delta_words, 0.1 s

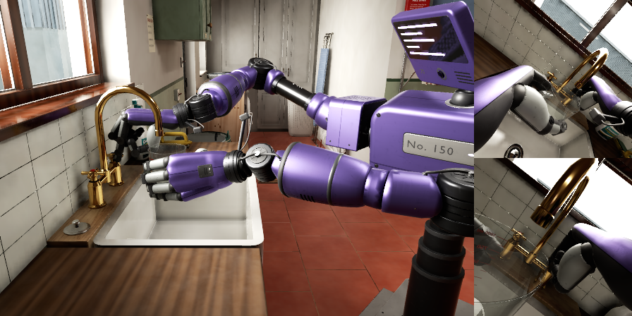R -406 364 1150, -58 81 -11, -80 -58 -15, 0, tips 37 77 140, 30 84 218, 10 76 130, -17 70 116, -39 68 104. L -215 364 1050, -53 30 79, 83 -1 56, 105, tips 26 -17 218, 36 -148 219, 7 -147 219, -22 -143 213, -48 -156 191. Camera 1383, 0 31 95, 100 0 0

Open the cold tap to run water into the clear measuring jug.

R right 0t500500500i500500500m500500500r500500501l500500500 L left 1 up 2 tipaway 0 close 15t501477498i499514499m500507499r500502500l500500500
